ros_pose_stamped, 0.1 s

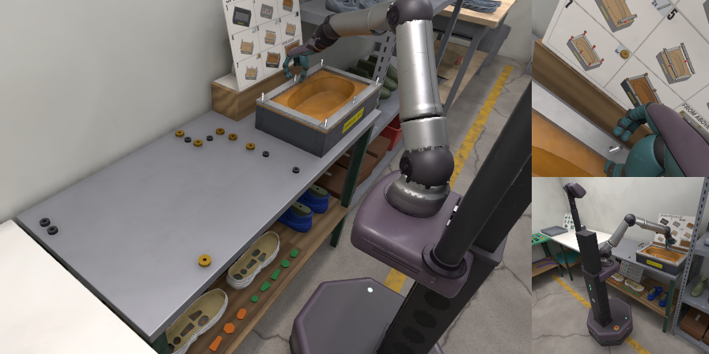R 623 -325 947, 2 -2 -100, 100 2 2, 36, tips 15 21 125, 24 72 125, 7 72 126, -10 42 57, -22 41 52. Base. Camera 0 777 1509, 42 -65 -64, -81 -59 7
pose: {position: {x: 0.6228, y: -0.3253, z: 0.9466}, orientation: {x: 0.700, y: 0.714, z: 0.002, w: 0.012}}
gripper: {position: 0.0362}
thumb: {thumb_x: 0.0155, thumb_y: 0.0208, thumb_z: 0.1246}
index: {index_x: 0.0238, index_y: 0.0720, index_z: 0.1252}
middle: {middle_x: 0.0066, middle_y: 0.0721, middle_z: 0.1259}
ring: {ring_x: -0.0097, ring_y: 0.0424, ring_z: 0.0567}
little: {little_x: -0.0220, little_y: 0.0413, little_z: 0.0516}
base: {forward: 0.0000, left: 0.0000, turn_left: 0.000}

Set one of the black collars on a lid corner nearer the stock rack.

pose: {position: {x: 0.6219, y: -0.3247, z: 0.9737}, orientation: {x: 0.700, y: 0.714, z: 0.002, w: 0.012}}
gripper: {position: 0.0388}
thumb: {thumb_x: 0.0156, thumb_y: 0.0190, thumb_z: 0.1247}
index: {index_x: 0.0238, index_y: 0.0730, index_z: 0.1252}
middle: {middle_x: 0.0065, middle_y: 0.0736, middle_z: 0.1259}
ring: {ring_x: -0.0097, ring_y: 0.0404, ring_z: 0.0637}
little: {little_x: -0.0210, little_y: 0.0393, little_z: 0.0565}
base: {forward: 0.0000, left: -0.0001, turn_left: -0.001}
